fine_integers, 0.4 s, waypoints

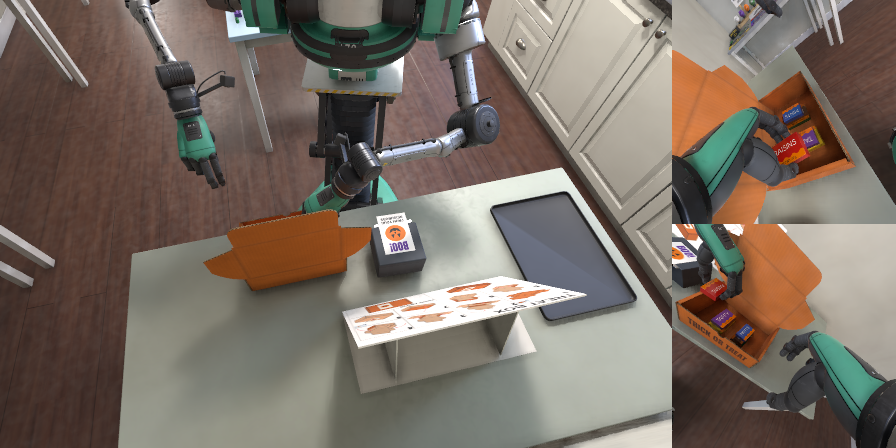R 399 -289 225, 2 0 -100, 92 39 2, 62, tips 15 8 125, 23 85 126, 6 86 125, -10 40 66, -22 39 60. L 458 -31 128, 0 2 -100, -44 90 2, 35, tips 15 -18 124, 24 -68 125, 6 -68 125, -10 -42 56, -22 -41 51. Base. Camera 935 91 927, -51 -9 -86, -12 99 -4
39894,-28866,22458,17225,26144,192,6217,1525,836,12459,2345,8531,12564,640,8574,12540,-989,3998,6598,-2159,3888,5975,45770,-3098,12827,-7092,30577,256,3547,1460,-1780,12423,2364,-6816,12535,594,-6837,12505,-987,-4219,5629,-2183,-4097,5142,0,0,0

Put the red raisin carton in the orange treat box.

39883,-28858,22455,17228,26153,214,6203,1545,854,12457,2342,8551,12564,637,8591,12583,-994,3992,6591,-2130,3966,5924,47313,-7233,12339,-5297,30959,130,2067,1555,-3141,12220,2289,-6150,12377,570,-6287,12336,-995,-4233,5592,-2146,-4101,5151,-8,15,3
